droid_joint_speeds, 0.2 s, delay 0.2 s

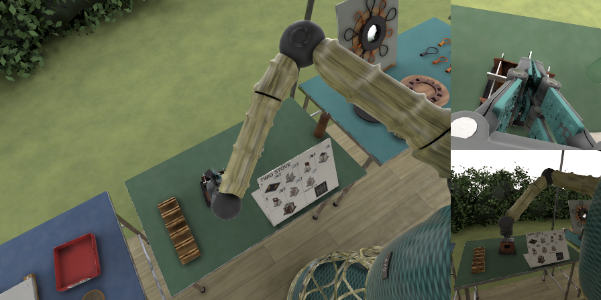R joints 103 22 52 114 57 92 145, 720 -121 145, 50 -53 -68, -73 -69 0, 0. Torso joints 632. Base. Camera 438 225 1042, 29 -44 -85, -89 -44 -7

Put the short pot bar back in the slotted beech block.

[0.04, 0.02, 0.02, 0.02, 0.03, 0.01, -0.03, 1.00, 0.000, 0.000, 0.000, 0.00]
